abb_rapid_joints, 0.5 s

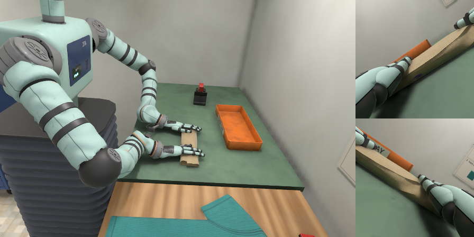R joints 49 38 -88 105 1 -87 146, 468 -73 790, 47 21 -85, 88 -12 46, 25, tips 47 88 62, 23 121 81, 4 129 85. L joints 52 38 -91 104 2 -87 148, 473 70 789, 47 -22 -86, -88 -11 -46, 25, tips 47 -87 63, 23 -121 81, 4 -129 85. Torso joints 269. Base. Camera 416 -750 1357, 2 87 -49, 100 1 6
T_ROB_R: MoveAbsJ [49.2,37.9,-88.4,104.8,0.8,-87.0,146.0], vmax, fine, tool0;
T_ROB_R: g_MoveTo 25.0;
T_ROB_R: Set_thumb [46.9,87.6,62.0];
T_ROB_R: Set_index [22.8,120.9,80.9];
T_ROB_R: Set_middle [4.0,129.4,84.8];
T_ROB_L: MoveAbsJ [51.8,37.6,-90.6,103.9,2.2,-86.6,147.5], vmax, fine, tool0;
T_ROB_L: g_MoveTo 25.0;
T_ROB_L: Set_thumb [46.6,-87.2,62.5];
T_ROB_L: Set_index [22.8,-120.6,81.0];
T_ROB_L: Set_middle [3.6,-129.2,85.2];
Set_torso [269.0];
Set_base [0.0,0.0,0.0];

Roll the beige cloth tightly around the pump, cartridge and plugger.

T_ROB_R: MoveAbsJ [54.8,36.7,-88.7,97.2,2.9,-79.2,145.0], vmax, fine, tool0;
T_ROB_R: g_MoveTo 24.7;
T_ROB_R: Set_thumb [46.5,87.1,62.1];
T_ROB_R: Set_index [22.8,120.7,81.2];
T_ROB_R: Set_middle [3.1,127.7,86.5];
T_ROB_L: MoveAbsJ [57.9,36.2,-91.2,94.8,3.9,-77.2,146.4], vmax, fine, tool0;
T_ROB_L: g_MoveTo 25.5;
T_ROB_L: Set_thumb [46.5,-87.4,62.7];
T_ROB_L: Set_index [22.7,-119.5,82.1];
T_ROB_L: Set_middle [3.6,-130.1,84.4];
